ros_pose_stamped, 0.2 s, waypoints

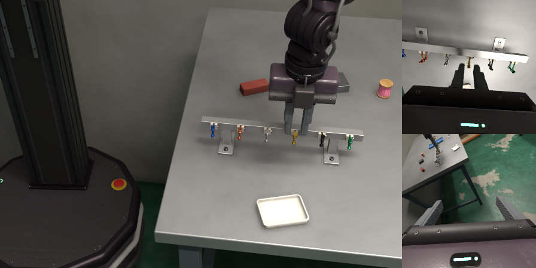R 432 -80 179, 9 85 -52, 92 -27 -28, 110. L 338 628 85, 0 0 -100, 6 100 0, 18. Camera 1098 487 754, -74 -3 -67, -4 100 0
right_pose: {position: {x: 0.4325, y: -0.0800, z: 0.1787}, orientation: {x: -0.734, y: -0.468, z: -0.307, w: 0.384}}
right_gripper: {position: 0.1100}
left_pose: {position: {x: 0.3380, y: 0.6283, z: 0.0853}, orientation: {x: 0.031, y: 1.000, z: 0.000, w: 0.001}}
left_gripper: {position: 0.0179}

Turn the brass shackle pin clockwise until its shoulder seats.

right_pose: {position: {x: 0.4323, y: -0.0798, z: 0.1788}, orientation: {x: -0.734, y: -0.468, z: -0.308, w: 0.384}}
left_pose: {position: {x: 0.3379, y: 0.6276, z: 0.0840}, orientation: {x: -0.178, y: 0.984, z: 0.000, w: 0.000}}
